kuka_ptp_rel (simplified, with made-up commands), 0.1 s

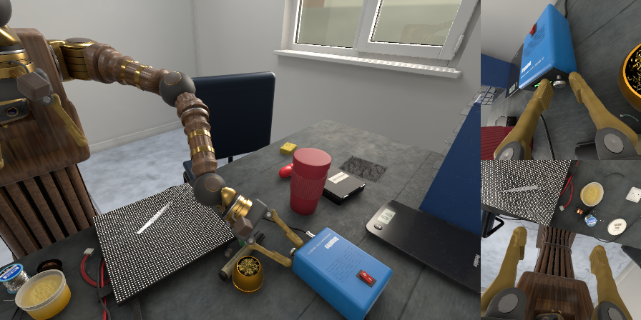R joints 115 3 82 83 115 87 -103, 427 58 254, 0 0 -100, 0 -100 0, 100. L joints 83 30 60 57 -160 -41 -110, 742 363 32, 82 34 -46, 3 -83 -55, 28. Torso joints 319. Camera 909 61 445, -63 59 -51, 68 73 1

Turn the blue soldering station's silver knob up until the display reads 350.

L: PTP_REL {A1 0.12, A2 0.14, A3 -0.05, A4 0.46, A5 -0.08, A6 -0.27, A7 0.12}
